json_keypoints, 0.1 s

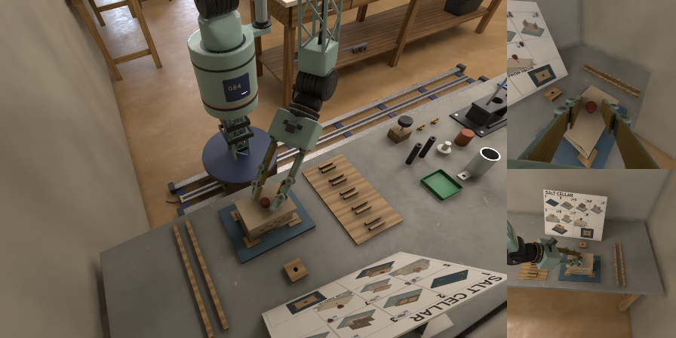R 757 -170 922, 39 -66 -64, -86 -50 0, 50. Camera 1120 -336 1575, -57 21 -79, 43 90 -7
{"arm": {"points": [710.4, -90.8, 999.1, 787.3, -152.5, 922.1, 726.6, -187.9, 922.0]}}

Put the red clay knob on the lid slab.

{"arm": {"points": [710.5, -90.9, 1006.3, 787.3, -152.5, 929.2, 726.6, -187.9, 929.0]}}
